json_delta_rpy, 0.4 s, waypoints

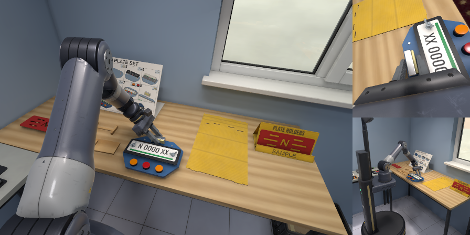R 577 -12 846, 1 -67 -75, -100 -1 0, 30. Base. Camera 3 -216 1426, 78 17 -60, 25 -97 5

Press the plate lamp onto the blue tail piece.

{"arm": {"position": {"x": -0.7, "y": -1.0, "z": 33.7}, "rotation": {"roll": 0.0, "pitch": 0.2, "yaw": -0.5}}}
